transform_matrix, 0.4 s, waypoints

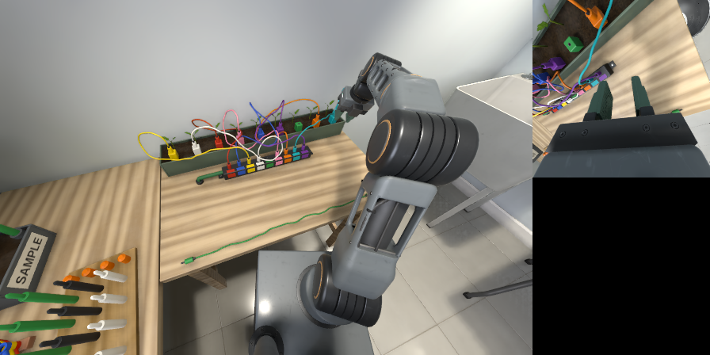R 596 -106 219, 34 12 -93, -8 -99 -15, 32. Base. Head 1 53. Camera 14 168 603, 60 1 -80, 2 -100 0
matrix: 0.938 -0.079 0.338 0.596 -0.125 -0.985 0.116 -0.106 0.324 -0.151 -0.934 0.219; gripper: 0.032
base: 0.000 0.000 0.000
head: 0.017 0.924

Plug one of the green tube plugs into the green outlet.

matrix: 0.945 -0.311 0.100 0.475 -0.326 -0.915 0.238 0.010 0.017 -0.257 -0.966 0.220
